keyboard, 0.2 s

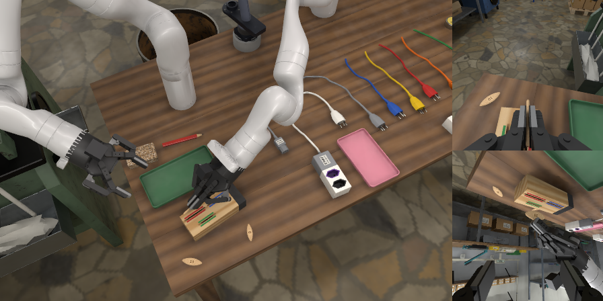R -257 756 368, 78 53 -32, 37 1 93, 73. L -118 848 347, -66 56 -49, -62 -5 78, 3. Camera 1819, -5 87 50, 100 5 0

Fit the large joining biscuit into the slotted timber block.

R> a9 r1 w4 L> a1 f19 w1 k1 e2 l2 x3
